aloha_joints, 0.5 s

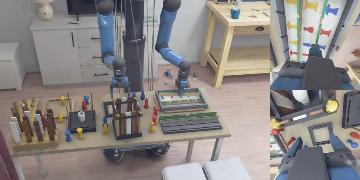R joints -10 -2 122 0 -114 10, 417 -157 162, 10 2 -99, 0 -100 -2, 94. L joints 16 -20 119 2 -100 -106, 303 274 58, 0 -3 -100, -100 0 0, 4. Torso joints 736. Base. Camera 1804 -274 1226, -80 12 -59, 14 99 1
[0.282, -0.342, 2.074, 0.031, -1.740, -1.853, 0.04, -0.175, -0.031, 2.126, -0.003, -1.993, 0.173, 1.00, 0.736, 0.000, 0.000, 0.000]

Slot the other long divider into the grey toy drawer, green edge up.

[0.260, -0.350, 2.035, 0.001, -1.683, -1.833, 0.00, -0.175, -0.031, 2.128, -0.003, -1.994, 0.173, 1.00, 0.736, 0.000, 0.000, 0.000]
